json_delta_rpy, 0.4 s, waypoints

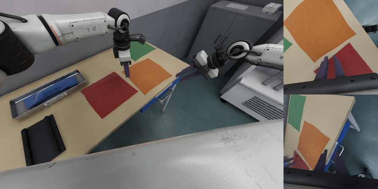R 491 -304 903, 37 42 -83, -54 -63 -56, 28. L 559 -2 922, 7 1 -100, -100 -3 -7, 20. Base. Head -10 56. Camera 140 -12 1309, 55 -10 -83, -17 -98 0

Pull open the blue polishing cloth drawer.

{"right": {"position": {"x": -42.0, "y": 8.7, "z": -31.7}, "rotation": {"roll": 1.2, "pitch": -0.3, "yaw": -9.2}}, "left": {"position": {"x": -0.1, "y": 0.0, "z": 0.1}}, "head": {"pan": 0.0, "tilt": -0.1}}
